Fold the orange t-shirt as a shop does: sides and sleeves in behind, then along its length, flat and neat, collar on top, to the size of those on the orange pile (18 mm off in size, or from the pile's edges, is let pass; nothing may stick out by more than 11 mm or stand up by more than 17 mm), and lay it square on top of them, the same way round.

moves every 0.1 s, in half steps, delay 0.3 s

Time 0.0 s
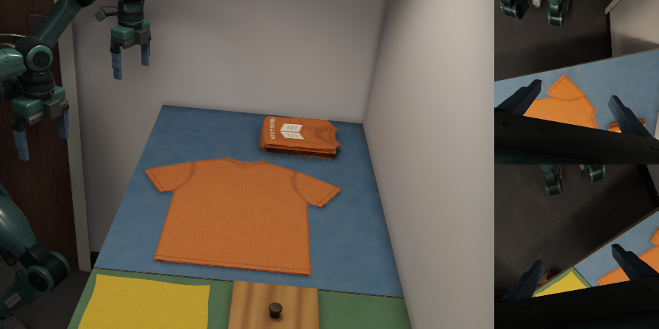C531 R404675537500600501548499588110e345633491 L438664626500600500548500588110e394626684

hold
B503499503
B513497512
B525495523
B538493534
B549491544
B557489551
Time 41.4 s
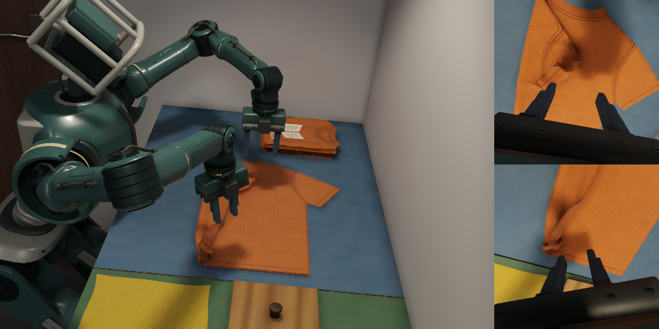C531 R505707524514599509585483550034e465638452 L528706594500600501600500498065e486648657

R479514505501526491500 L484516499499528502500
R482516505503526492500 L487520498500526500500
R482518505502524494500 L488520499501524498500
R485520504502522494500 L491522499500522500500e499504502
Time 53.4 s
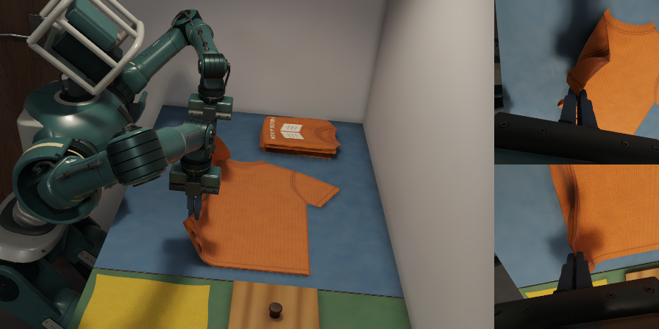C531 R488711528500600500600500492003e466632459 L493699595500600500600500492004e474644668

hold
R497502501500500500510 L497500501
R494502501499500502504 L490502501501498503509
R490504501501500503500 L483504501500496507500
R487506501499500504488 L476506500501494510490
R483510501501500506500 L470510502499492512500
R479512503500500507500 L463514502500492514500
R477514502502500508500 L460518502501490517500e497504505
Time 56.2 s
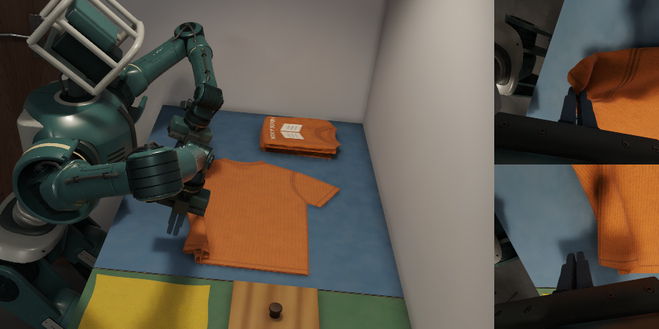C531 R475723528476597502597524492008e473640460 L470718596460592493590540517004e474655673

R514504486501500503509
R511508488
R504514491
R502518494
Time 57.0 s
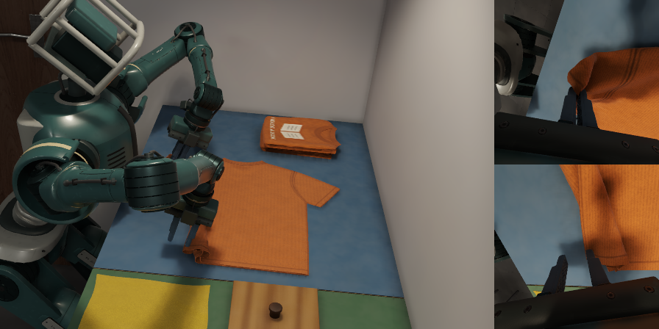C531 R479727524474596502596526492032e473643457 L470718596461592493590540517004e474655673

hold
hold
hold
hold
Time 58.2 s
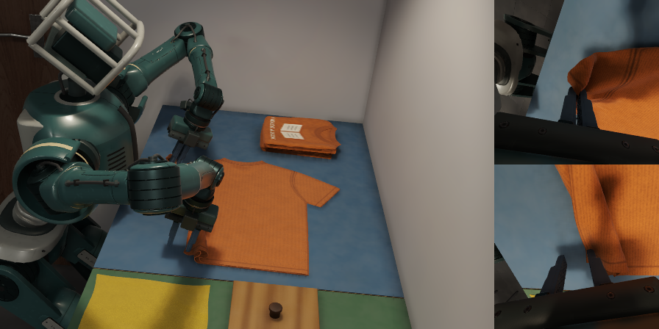C531 R480730523474596502596526492034e474645457 L470718596461592493590540517004e474655673

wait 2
R496502499
R492502497
R486502496
R482500495
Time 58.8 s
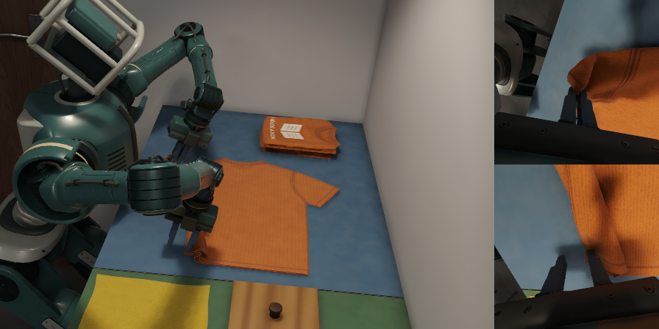C531 R479730523474597502596526492034e474645457 L470718596461592493590540517004e475655673

R478500493
R477500492
R474498492
R471498493
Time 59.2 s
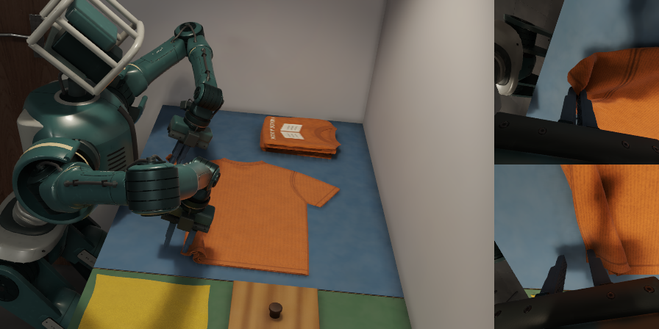C531 R477730523474597502596526492034e473644456 L470718596460592493590540517004e475655673

R471498493
R474500492
R476502493
R477504494
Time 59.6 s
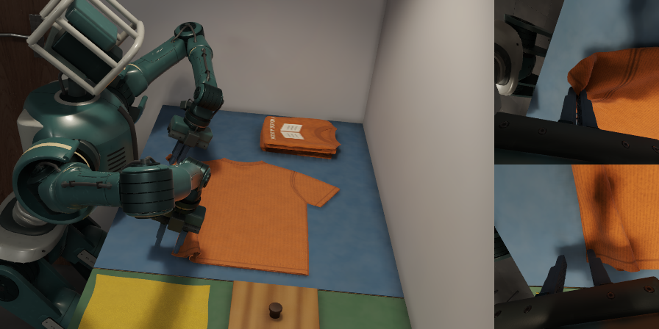C531 R472729521474597502596526492035e471644454 L470718596460592493590540517004e474655673

R482504495
R486502496
R489502498
R494504498
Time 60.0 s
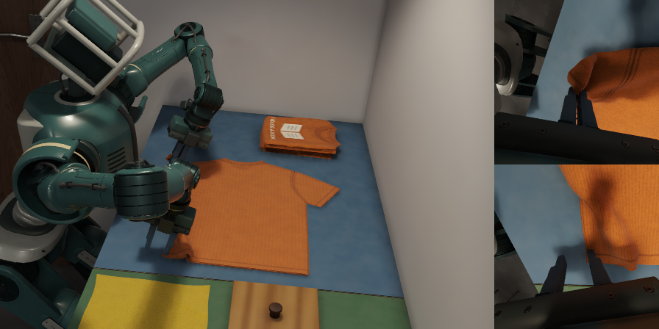C531 R466730520474597502596526492035e469644452 L470718596461592493590540517004e474655673

hold
R498502499
hold
hold
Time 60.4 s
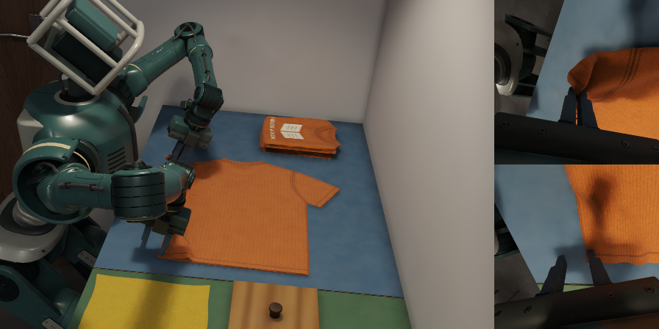C531 R464730519474597502596526492034e468644451 L470718596461592493590540517004e474655673

hold
R500498500498500499500
R500496500499500497497
R502490501498500496500
R503486499496498492500
R506484499494498491500
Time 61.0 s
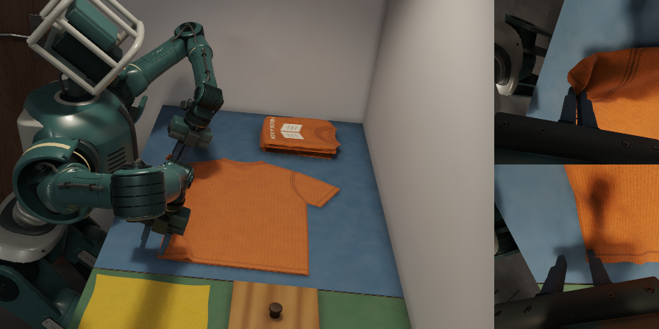C531 R464730519475597502596525492033e468644451 L470718596460592493590540517004e475655673

R509486501493498488500
R516492501494500487500
R522496500493500486500
R526500501493500486500
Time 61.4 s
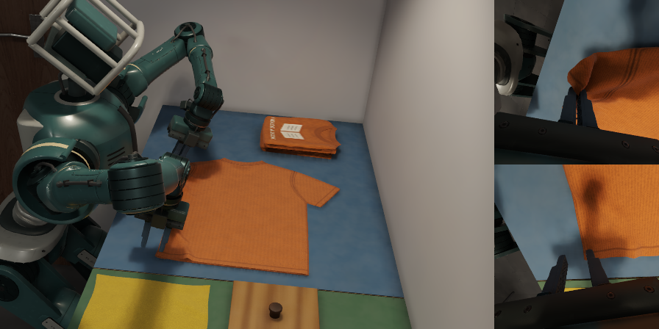C531 R465727519480598499598520492031e467641452 L470718596461592493590540517004e475655673

R528500502494498484500
R522504500494498487500
R513510499495500489500
R506516499496500492500
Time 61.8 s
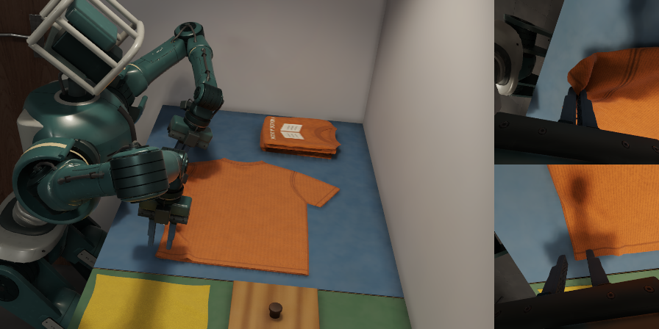C531 R470726519491599494599509492031e468637455 L470718596461592493590540517004e475655673

R503520499496500495500e512496518
R503518499e510498517
R503512499
hold
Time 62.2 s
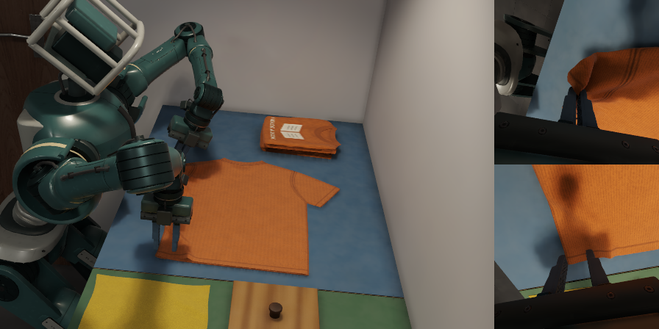C531 R472728519498599490600501493031e469636459 L470718596461592493590540517004e475655673

hold
R500500500499500497497
R500500500499500497496
R500500500500500500490
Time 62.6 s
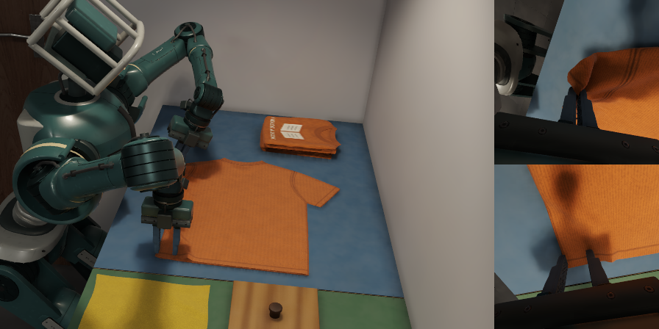C531 R472731519498599489600501492031e471636461 L470718596461592493590540517004e474655673

R498500499501500503503
hold
R500500500500500500500
hold
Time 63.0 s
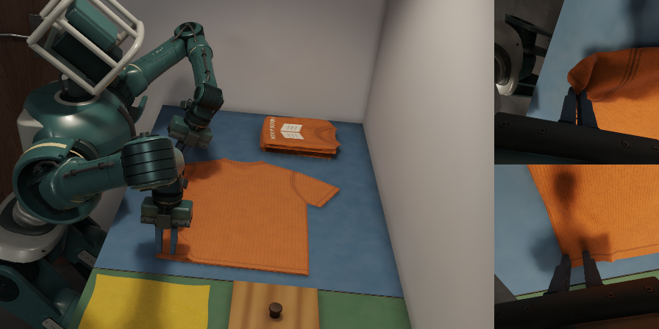C531 R472731519499599489600500492021e471635461 L470718596461592493590540517004e474655673

hold
R500502500
R500508500
R500512500
R500510500
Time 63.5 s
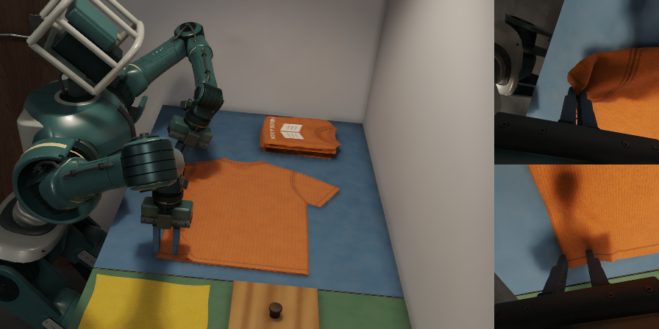C531 R472731519499599489600500492030e471636461 L470718596461592493590540517004e474655673

R498510499500500500500
hold
R500506500
hold
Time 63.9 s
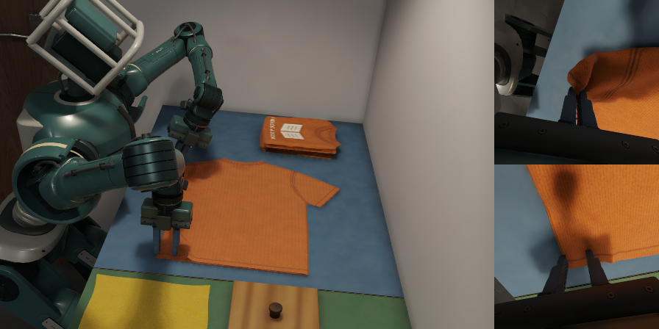C531 R472732519500599489600500492030e472636461 L469718596461592493590540517004e475655673

R500504500
hold
R500504500500500500496
R503504499
R506504499499500502492
hold
R504506498500500500495
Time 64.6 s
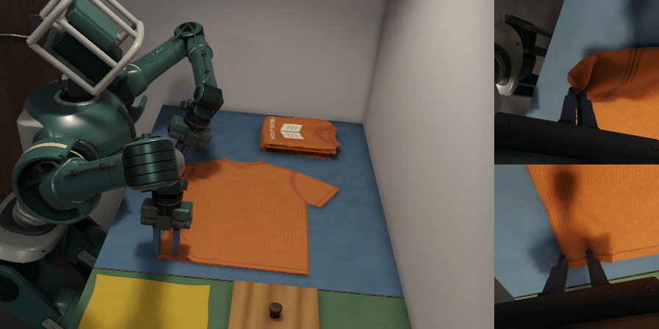C531 R472732519500599489600500492030e472636461 L469718596461592493590540517004e474655673

R506506499
R506504499502500501496
R506504499
R504504498499500502496
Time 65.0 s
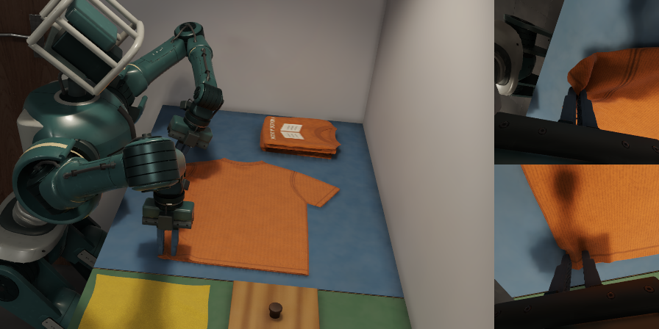C531 R473732519500599489600500492017e472636461 L470718597461592493590540517004e474655673

R506506499
R506506499499500502497
R504504498
R502504497
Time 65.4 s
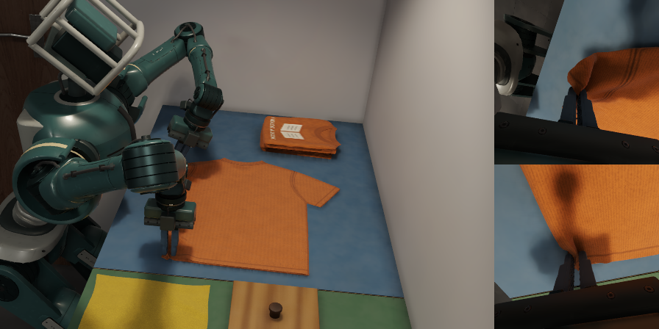C531 R475732519499599490600500492008e472637461 L470718596461592493590540517004e474655673

hold
R501506498
hold
hold
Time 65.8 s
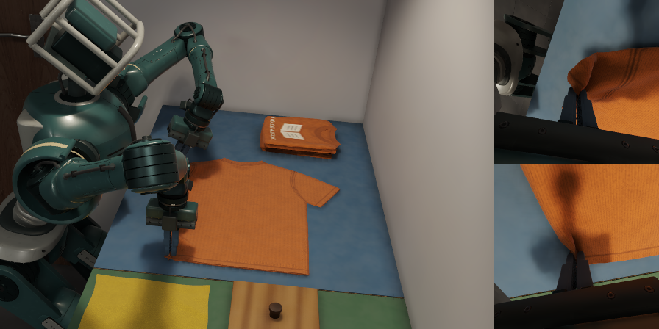C531 R475732519499599489600500492004e472637461 L470718596461592493590540517004e474655673

R500504500
hold
hold
hold
R500506500
hold
hold
hold
R500504500
hold
hold
hold
R500506500
hold
hold
hold
R500504500
hold
hold
hold
R500506500
hold
hold
R500504500
hold
hold
R500506500
hold
hold
R500504500
hold
hold
R500506500
hold
hold
R500504500
hold
hold
R500506500
hold
hold
R500504500
hold
hold
R500506500
hold
hold
R500504500
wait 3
L503498499
R501502498 L503496499
R501500498502500504500 L506494499500504500500
R501498498501500506500 L508492498
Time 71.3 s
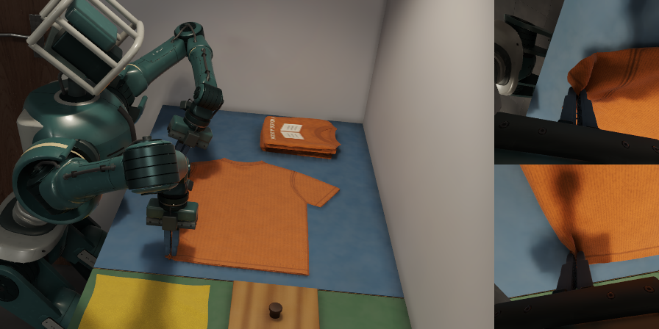C531 R475732519499599489600500492004e472637461 L470718596461592493590540517004e474655673

R503494499503500507500 L513488499500506500500
R502490501502500508500 L514484500500508500500
R504488501503500509500 L519484501501510498500
R507488500504500512500 L522484500501510498500
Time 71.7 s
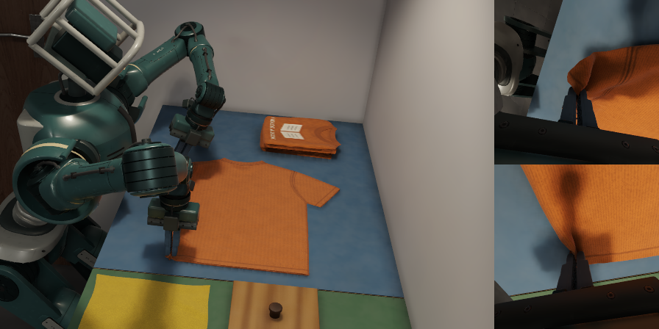C531 R476731519496599490600503492004e472638460 L471717596460592493590540515004e475655672

R508488498504502512500 L527484499501510498500
R510488499503502514500 L530484498501512498500
R513488499503500517500 L534488499500516500500
R516490498505500521500 L540494498499518502500
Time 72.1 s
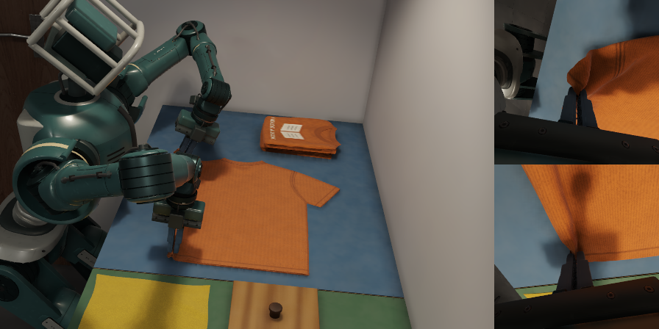C531 R477729519489599493599511492004e471639457 L475713596461592497592539508004e476653671

R519490496507502522500 L544496498499518504500e523494472
R524490497506502523500 L547496498501520506500
R527492496505500525500 L550496497501522506500
R528496497505500525500 L552500498502522508500
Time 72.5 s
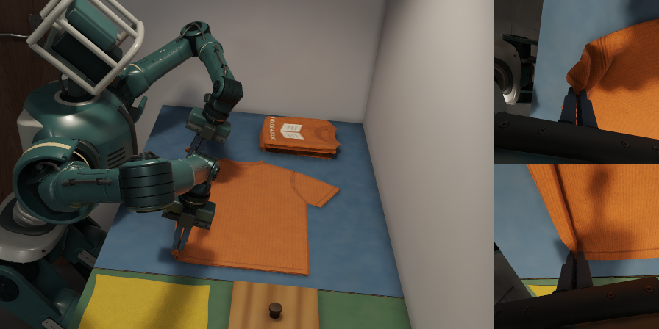C531 R480726518476597496597524492004e471642455 L483711596460592501592540497004e480652667

R528500497505502525500 L553506497502524511500
R526502498505502525500 L553512497504526512500
R524506497505502525500 L551520496504526512500
R524506497505502525500 L550526497504524512500e534512446
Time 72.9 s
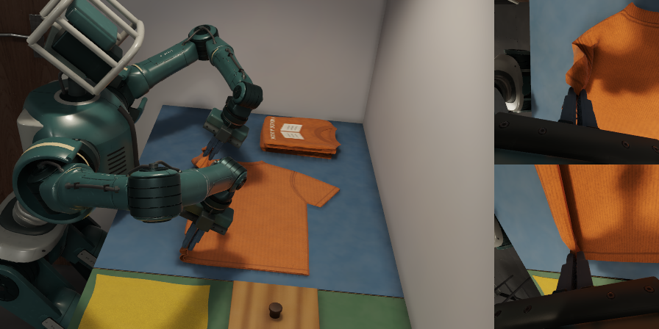C531 R485725518459591500591541493004e474647455 L494710595456589508588545484004e486652660

R521508497504502522500 L544528498504522512500e530514448
R518508498503500521500 L540528498505522511500e528518451
R514506497502500518500 L534526499505520511500e522510452
R513506499502500518500 L532526500506516509500e518502452
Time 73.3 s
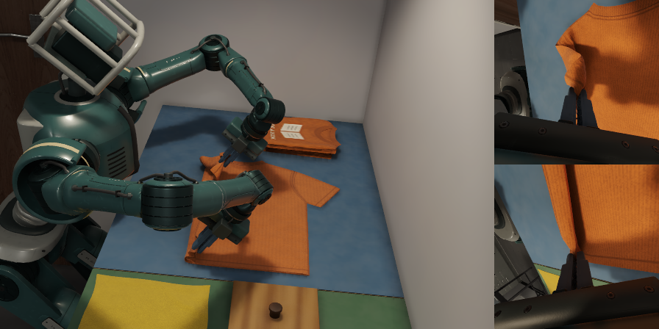C531 R491726517441581505580559493004e480655459 L506716595449583521577555469004e495656647

R511506498502500516500 L527524499506512509500e515504457
R510506499500500514500 L523522498504512508500e515514464
R508506498499500512500 L517520499503512507500
R506506499501500510500 L516518498504510505500
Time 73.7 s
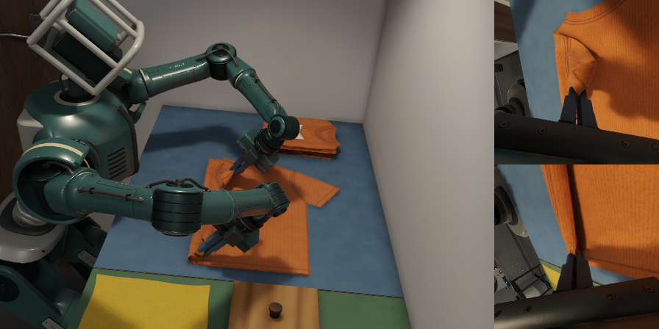C531 R494727517432573506573568495004e483659462 L512720594446579530570561462004e499658639

R504504498502500508500 L513516499504508505500
R503504499500500507500 L510514499502506504500
R503502499499500504500 L506508502
R503502499501500503500 L503506502502502501500
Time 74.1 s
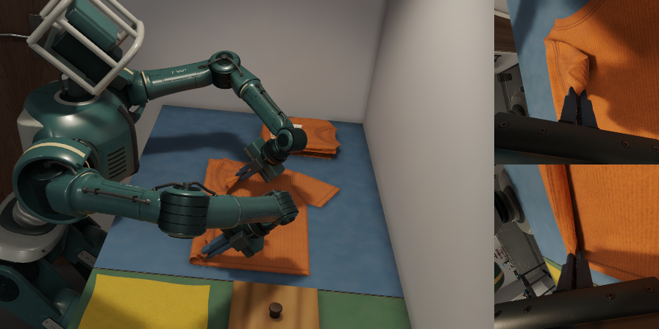C531 R495728516426567506567574495004e486662465 L515725594445575536563566459004e501661632

hold
hold
hold
hold
